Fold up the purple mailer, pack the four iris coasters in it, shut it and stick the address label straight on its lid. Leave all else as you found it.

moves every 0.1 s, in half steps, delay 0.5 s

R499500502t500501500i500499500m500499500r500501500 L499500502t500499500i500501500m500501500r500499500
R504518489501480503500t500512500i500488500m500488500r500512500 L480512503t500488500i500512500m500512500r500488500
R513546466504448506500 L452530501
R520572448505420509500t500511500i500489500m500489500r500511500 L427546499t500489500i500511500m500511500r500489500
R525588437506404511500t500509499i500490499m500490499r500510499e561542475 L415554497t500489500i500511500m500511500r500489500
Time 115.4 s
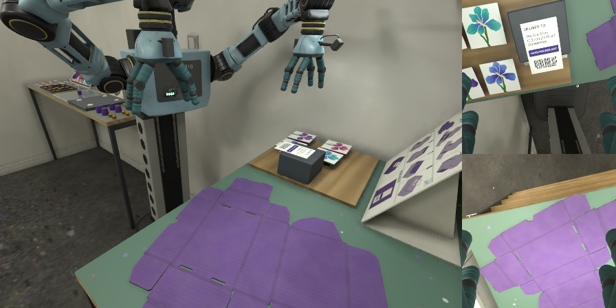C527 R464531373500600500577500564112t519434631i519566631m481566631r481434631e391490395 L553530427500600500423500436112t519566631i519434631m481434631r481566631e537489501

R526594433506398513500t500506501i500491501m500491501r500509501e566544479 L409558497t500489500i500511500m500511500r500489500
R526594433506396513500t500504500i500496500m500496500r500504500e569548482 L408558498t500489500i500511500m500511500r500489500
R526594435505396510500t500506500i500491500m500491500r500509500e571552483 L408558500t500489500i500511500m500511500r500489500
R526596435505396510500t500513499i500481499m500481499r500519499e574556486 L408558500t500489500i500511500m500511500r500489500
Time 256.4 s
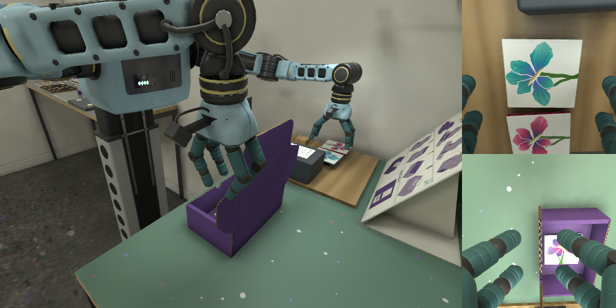C527 R499550327505599510422498563030t519477631i519523631m481523631r481477631e420505324 L588581438500600500425500567109t519562632i519437631m481438632r481562631e536528494

hold
hold
hold
hold
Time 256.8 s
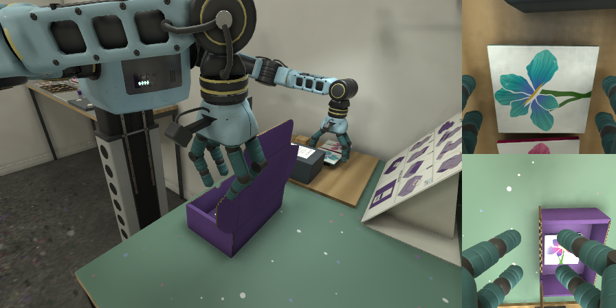C527 R499550327505599510422498563030t519477631i519523631m481523631r481477631e420505324 L588592438500600500425500567109t519562632i519437631m481438632r481562631e535532493

hold
hold
hold
L496496499
hold
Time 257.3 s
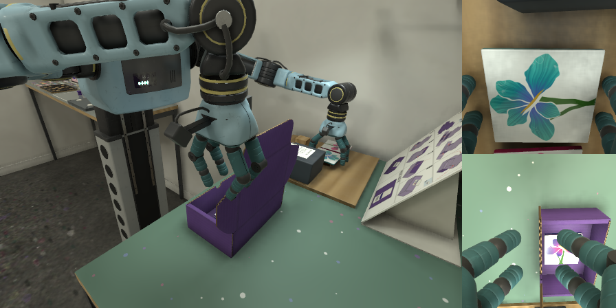C527 R499550327505599510422498563030t519477631i519523631m481523631r481477631e420505324 L588593438500600500425500567109t519562632i519437631m481438632r481562631e535532493

hold
L496498500
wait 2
Lt500495499i500506500m500505499r500494500
Lt500489499i500512500m500511499r500488500
Lt500489499i500512500r500488500
Lt500492500i500507500m500507500r500494500
Lt500496501i500507501m500507501r500493501
Lt500491502i500516502m500515502r500485502
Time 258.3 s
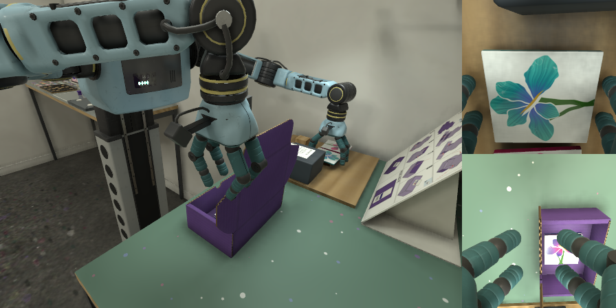C527 R499550327505599510422498563030t519477631i519523631m481523631r481477631e420505324 L588593438500600500425500567109t519562632i519437631m481438632r481562631e535532493

Lt500488502i500522502m500521502r500479502
Li500521502
Lt500488501
Lm500519502
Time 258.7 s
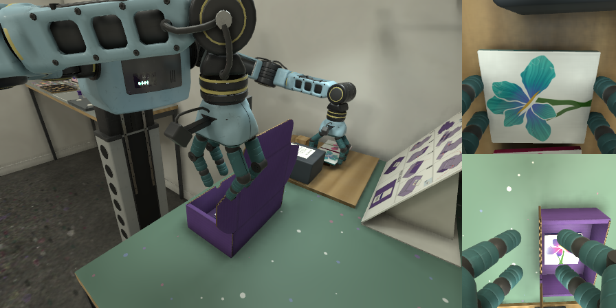C527 R499550327505599510422498563030t519477631i519523631m481523631r481477631e420505324 L588593438500600500425500567090t519553631i519447631m481446631r481553631e535532493

Li500520501
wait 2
L497488501
L497474501
L498442499500498500500
L496412499500500500500
L489398496500508500500
L480402490500518500500
L464422482502536501500e506472500
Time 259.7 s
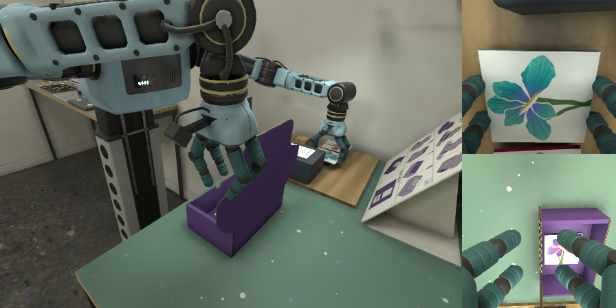C527 R499550327505599510422497563030t519477631i519523631m481523631r481477631e420505324 L588591438500600500425500567090t519553631i519447631m481447632r481552632e535532494

L449442471502554501500
L429464462502574501500
L417482455500588500500
L408492449499596502500
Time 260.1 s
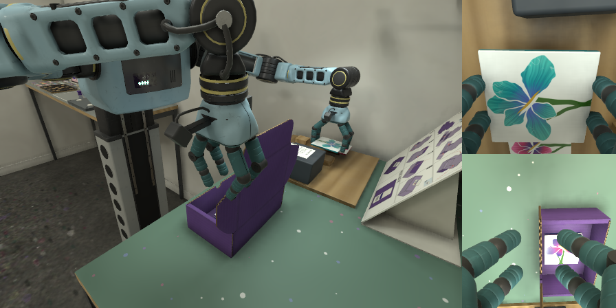C527 R499550327505599510422497563030t519477631i519523631m481523631r481477631e420505324 L587577437500600500428501569090t519553631i519447631m481447632r481552632e536528495

L405498448499602502500
L403498447501604503500
L401500446501604503500
L401500446501604503500
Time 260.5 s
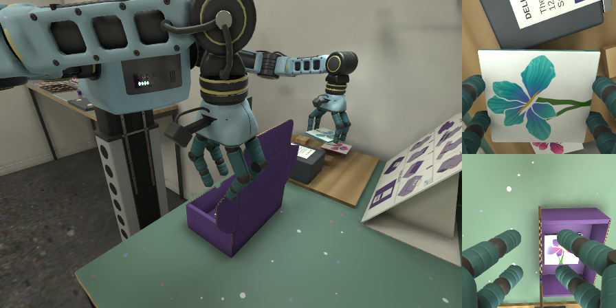C527 R499550327505599510422497563030t519477631i519523631m481523631r481477631e420506324 L577569431501600500458500591090t519553631i519447631m481447632r481552632e536525496

L401500446499604502500
L403498447499602502500e505504461
L403500445499598502500e505502455
L406500444499588502500
